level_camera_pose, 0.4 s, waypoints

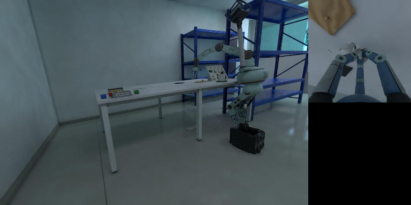R 641 92 2123, -14 99 3, -65 -7 -76, 3, tips 0 -7 148, 8 8 148, -8 7 149. Base. Camera 947, -2 22 98, 100 7 0
R660523781486599503435493424003t500500500i500500500m500500500 B500500500

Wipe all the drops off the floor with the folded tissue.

R673518775500600499440500420000t500511495i488490493m513491492
